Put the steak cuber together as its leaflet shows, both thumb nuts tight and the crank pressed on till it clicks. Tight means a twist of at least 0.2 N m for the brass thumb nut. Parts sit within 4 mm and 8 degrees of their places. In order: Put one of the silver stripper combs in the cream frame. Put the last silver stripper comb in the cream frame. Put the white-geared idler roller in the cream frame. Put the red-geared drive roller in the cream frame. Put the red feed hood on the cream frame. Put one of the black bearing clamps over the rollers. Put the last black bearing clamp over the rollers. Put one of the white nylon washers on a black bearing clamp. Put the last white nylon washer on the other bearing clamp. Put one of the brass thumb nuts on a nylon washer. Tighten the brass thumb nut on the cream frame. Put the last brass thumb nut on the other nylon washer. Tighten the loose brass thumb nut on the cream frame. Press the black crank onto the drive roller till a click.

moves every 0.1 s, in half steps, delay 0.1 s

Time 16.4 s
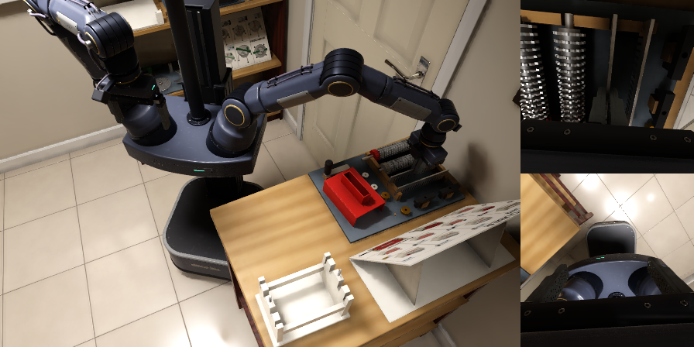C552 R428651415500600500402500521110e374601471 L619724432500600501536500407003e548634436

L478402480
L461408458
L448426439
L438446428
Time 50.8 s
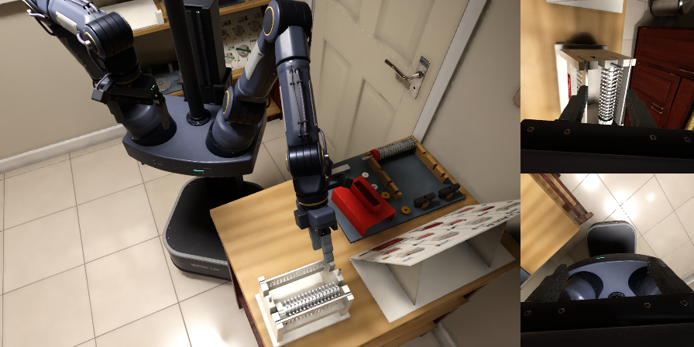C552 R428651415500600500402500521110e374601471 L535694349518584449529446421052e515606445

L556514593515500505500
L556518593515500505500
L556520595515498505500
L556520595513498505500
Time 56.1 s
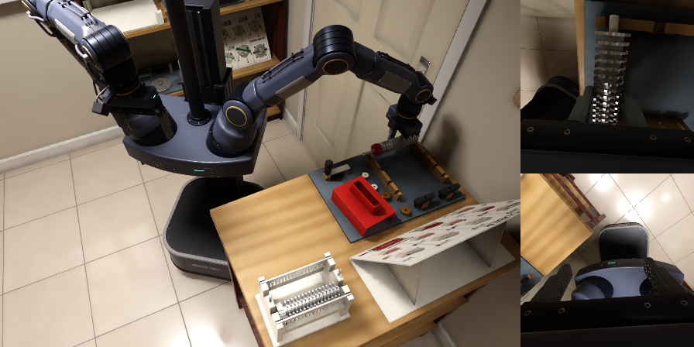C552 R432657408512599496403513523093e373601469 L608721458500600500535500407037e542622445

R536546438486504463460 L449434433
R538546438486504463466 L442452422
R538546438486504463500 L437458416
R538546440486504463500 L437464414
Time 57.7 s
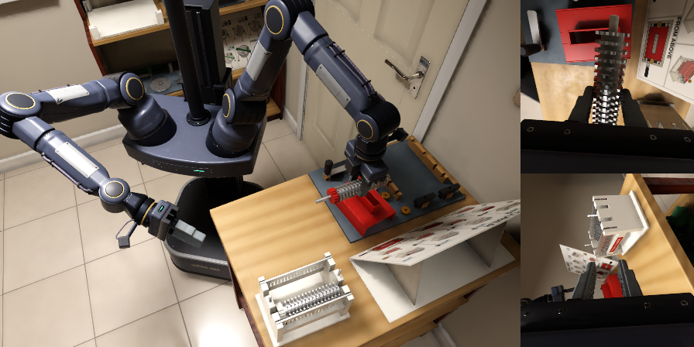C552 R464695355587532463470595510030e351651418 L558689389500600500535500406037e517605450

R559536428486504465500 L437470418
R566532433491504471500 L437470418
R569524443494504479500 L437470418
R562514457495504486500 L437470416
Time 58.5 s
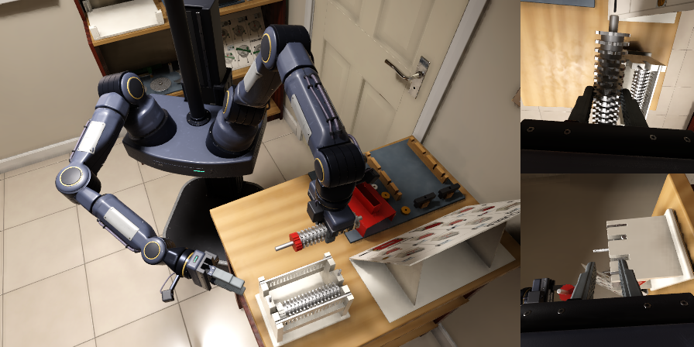C552 R487705332591501458500600501030e373696405 L532680352500600500535500406037e513612428

L447542431
L467568457
L486582485e505524473
L498572502
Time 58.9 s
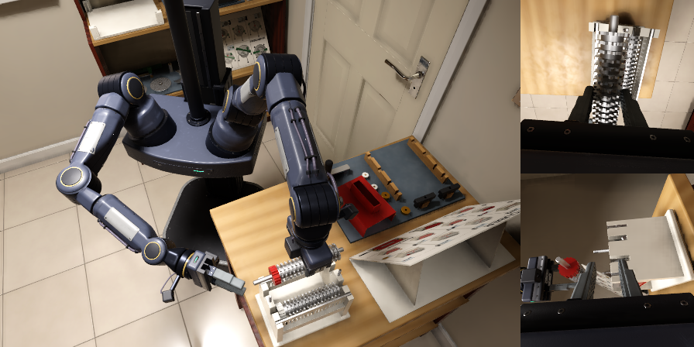C552 R487705332591500458500600501030e373696405 L521689337500600500535500406037e509619414

L501556506
L500524504
L500506504
hold
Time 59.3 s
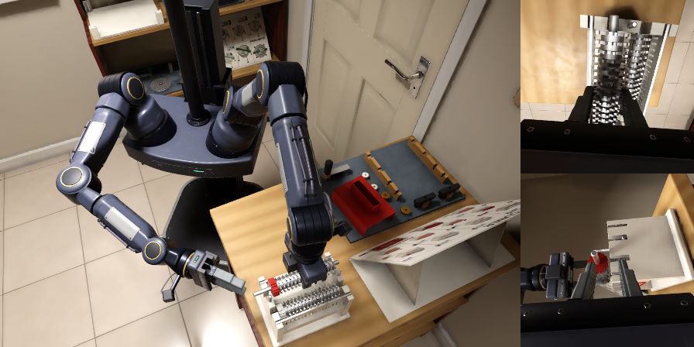C552 R487705332591500458500600501030e373696405 L521702337500600500535500406037e510622412

hold
hold
hold
R496496504 L498494504
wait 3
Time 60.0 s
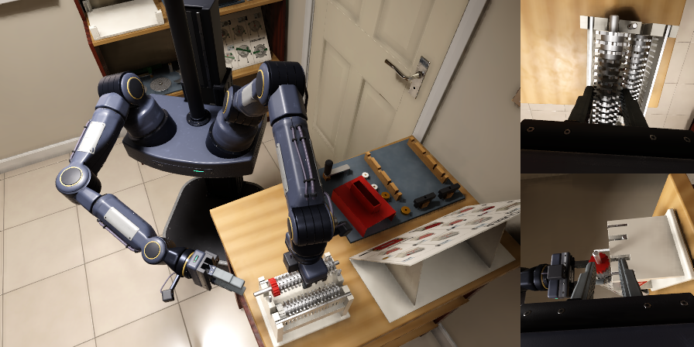C552 R487705332591500458500600501030e372696405 L521702337500600500535500406037e510622413

R512496495498500500500 L498502504
R525496487 L498510504
R533498487 L498516502
R533498487 L498514502
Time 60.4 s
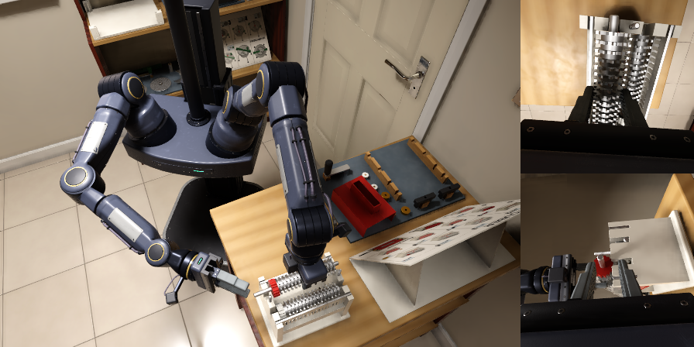C552 R491705330591500458500600500030e376696404 L521704337500600500535500406037e510622412

R531498489 L496508502
R527496491
R516496494
hold
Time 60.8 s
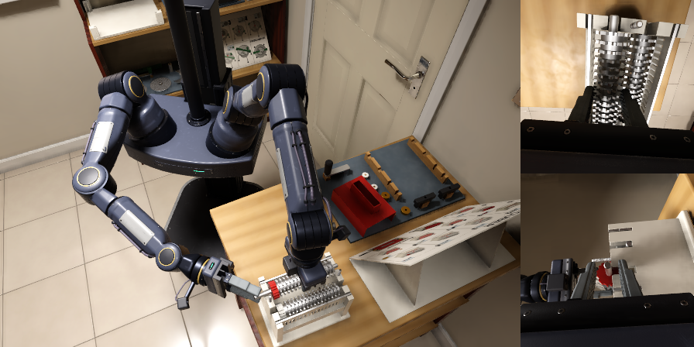C552 R497705327591500458500600500030e384695403 L521706337500600500535500406037e510622412

hold
R496498504500500500470
hold
R498498502
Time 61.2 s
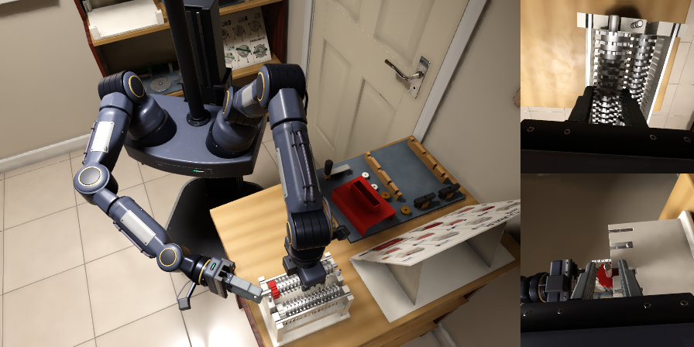C552 R497705327591500458500600500030e386695403 L521706337500600500535500406037e510622412

hold
hold
hold
hold
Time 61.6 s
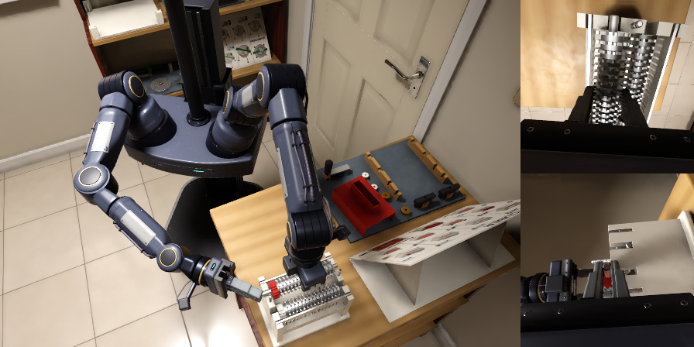C552 R497705327591500458500600500009e386695403 L521706337500600500535500406037e510622412

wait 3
L498496502500502500510
L498496502500502500509
L498496504
L498496504500500500500
R498490502500500496500
hold
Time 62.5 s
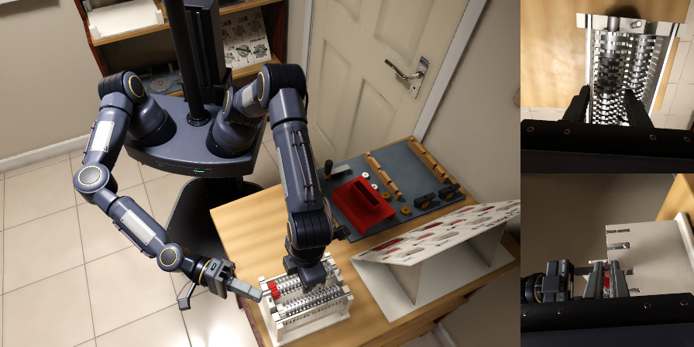C552 R497706327591502458497600499009e386694403 L521706337500600500534500406046e510622412

hold
R498494504
hold
hold
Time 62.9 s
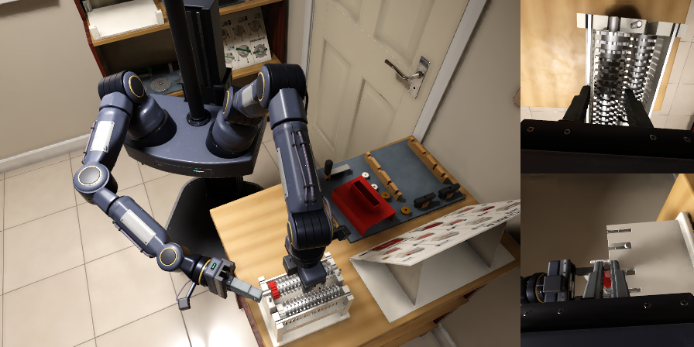C552 R497705327591502458498600499009e385694403 L521706337500600500534500406046e510622412

hold
R498502502 L498486502
R498512502 L498476502
R498516502 L498470502
R498518502 L500474502
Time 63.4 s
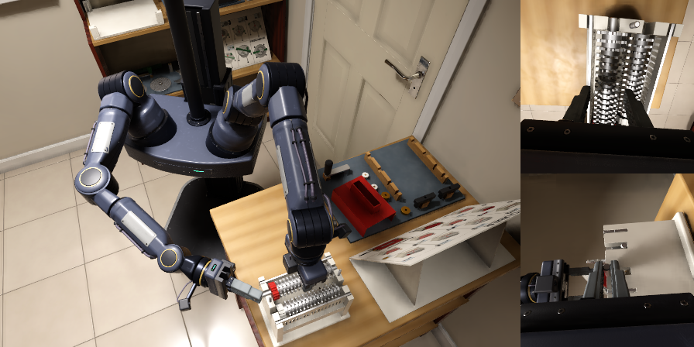C552 R497708327591501458498600499009e386696403 L521703337500600500534500406046e510622412

R498516502 L500484504
R500516502
R500514502 L498496502
R498514502
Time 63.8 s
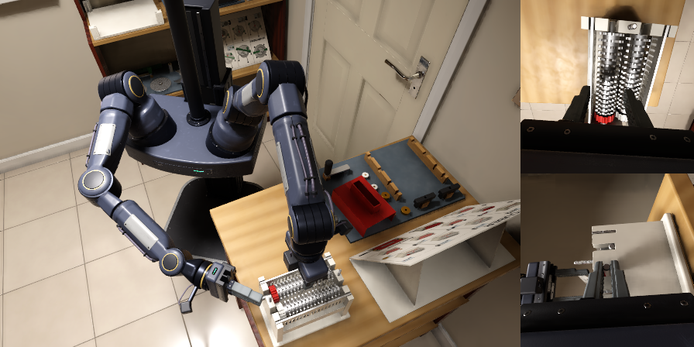C552 R497712327591501458498600499009e386699404 L521701337500600500534500406046e510621413

R498508502
hold
hold
hold
R498498502498500500514
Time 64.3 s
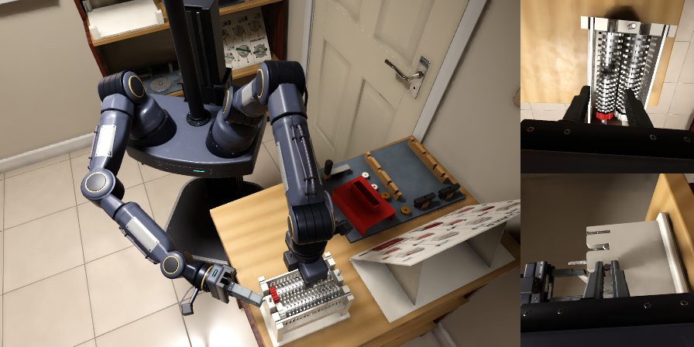C552 R497714327591500458500600500009e387702405 L521700337500600500534500406046e510621413

hold
hold
hold
hold
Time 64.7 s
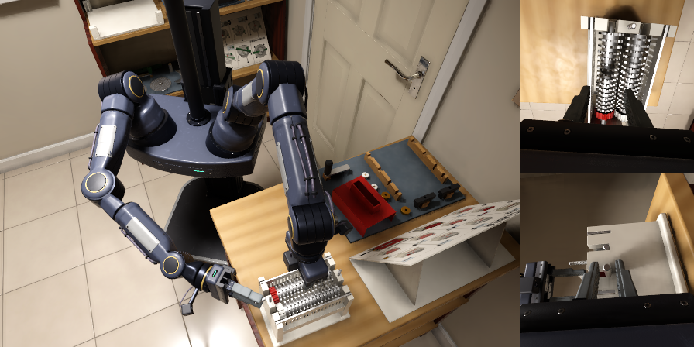C552 R497714327591500458500600499023e387702405 L521700337500600500534500406046e510621413

hold
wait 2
R473496515 L510500523500510500500
R448496525 L525500544500522500500
R427498534500500504500 L536500561498530500500
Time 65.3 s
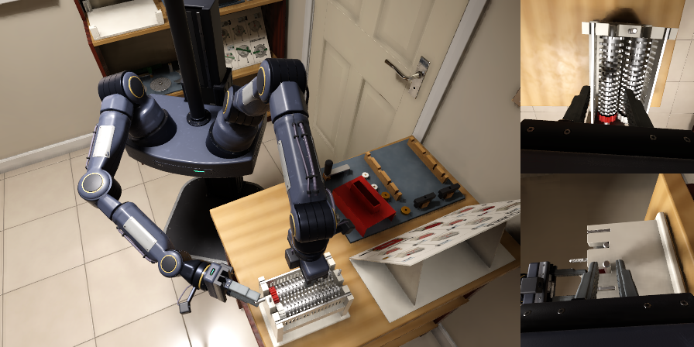C552 R494714328591500458500600499023e385702405 L523701340500600500530501404046e511621414

R423498538503498508500 L543502568498536500500
R414498539506496519500 L548502574500538500500
R413502537509496529500 L543502570502538500500
R411504535511496533500 L543502568500538498500
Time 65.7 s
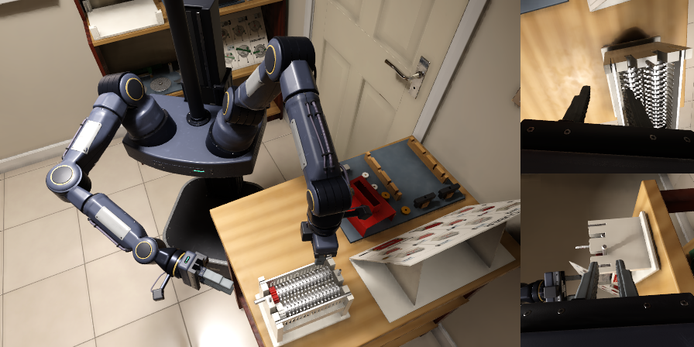C552 R477714336591510459490599502023e365697407 L533701354499600500504500400046e516615425

R413504537512494535500 L543502570500538498500
R415502535512494537500 L543500568500536500500
R415500535512494537500 L545502568500538500500
R415500535512494537500 L543502568500538500500
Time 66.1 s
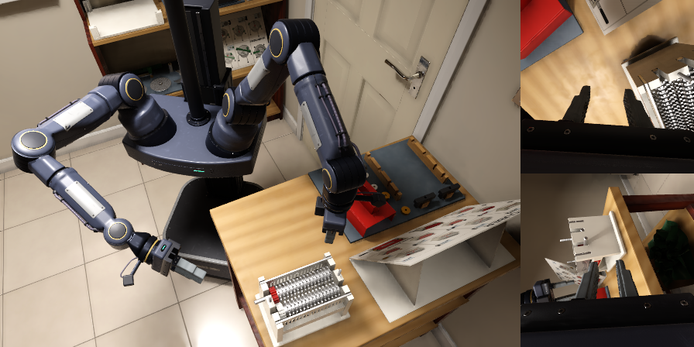C552 R459715343586536464465593510023e354668411 L542702368500600500476500403046e519611435

R415500535512494537500 L543502570502538500500
R415500533512494535500 L543502568502538500500
R415500533510494535500 L543502568500538500500
R417498535510496537500 L543502568500538500500
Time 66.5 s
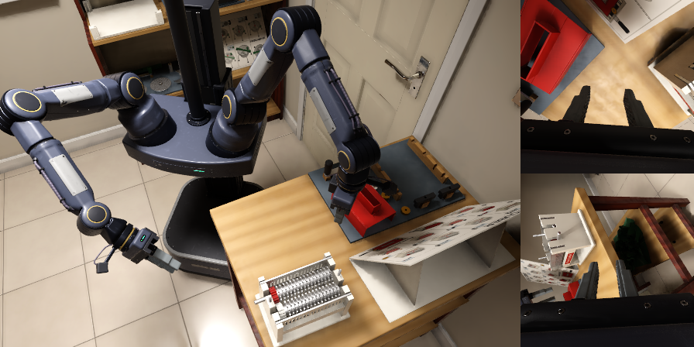C552 R441716351575559471442580515023e355644420 L552703382500600500449500414046e520609443

R417496535512496537500 L543502568500538498500
R417498533512494537500 L543504570500538498500
R415498533512494535500 L543504570500538500500
R415496535512494535500 L543510568500538500500
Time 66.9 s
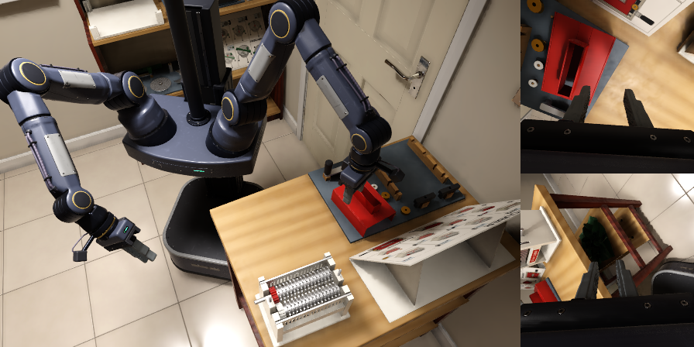C552 R424717358558579479423561518023e360629428 L561704397500600500427500431046e519607450

R413496535512494537500 L543514566500534500500
R413496535510494537500 L534522553502526500500
R411496535510496537500 L522526536502518498500
R409496535512496537500 L510518519500510498500
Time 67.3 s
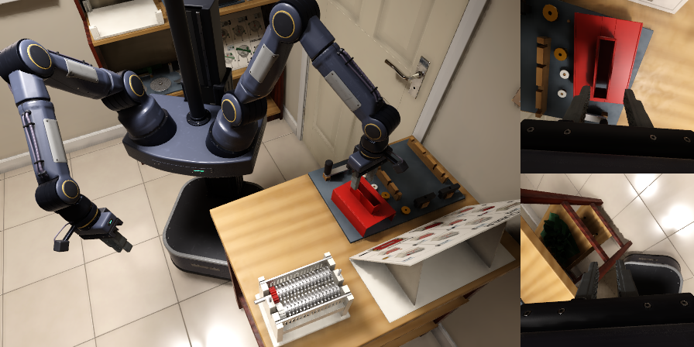C552 R405716365536592487410538519023e364621435 L570709409499600500414500449046e520607452

R407494536512494537500 L503504508
R411494535509494533500
R415492533509496531500 L498496502500500500500
R430494527509496527500 L498498502
